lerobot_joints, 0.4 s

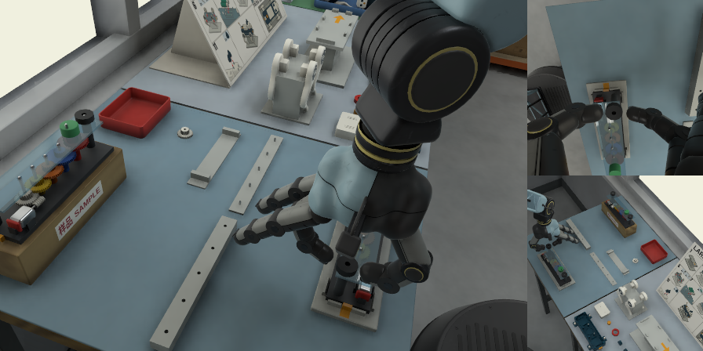R joints -19 22 7 120 -5 38 41, 554 231 68, 1 0 -100, 98 -20 1, 33, tips 0 -30 157, 30 124 157, 0 27 160, -30 124 157. Torso joints 372. Camera 595 589 502, 15 -74 -66, -96 -26 8
{"j1.pos": -19.1, "j2.pos": 21.9, "j3.pos": 7.1, "j4.pos": 120.0, "j5.pos": -4.5, "j6.pos": 38.1, "j7.pos": 41.0, "grip.pos": 22, "thumb_x.pos": 0.0, "thumb_y.pos": -29.8, "thumb_z.pos": 157.4, "index_x.pos": 30.3, "index_y.pos": 124.5, "index_z.pos": 157.0, "middle_x.pos": 0.0, "middle_y.pos": 27.0, "middle_z.pos": 160.0, "ring_x.pos": -30.3, "ring_y.pos": 124.5, "ring_z.pos": 156.8, "t1.pos": 372.0}

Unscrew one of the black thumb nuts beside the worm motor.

{"j1.pos": -26.8, "j2.pos": 21.7, "j3.pos": -2.0, "j4.pos": 120.0, "j5.pos": 1.0, "j6.pos": 38.2, "j7.pos": 74.4, "grip.pos": 13, "thumb_x.pos": 0.0, "thumb_y.pos": -22.1, "thumb_z.pos": 157.4, "index_x.pos": 30.3, "index_y.pos": 124.5, "index_z.pos": 156.9, "middle_x.pos": 0.0, "middle_y.pos": 21.2, "middle_z.pos": 160.0, "ring_x.pos": -30.3, "ring_y.pos": 123.9, "ring_z.pos": 157.2, "t1.pos": 372.0}
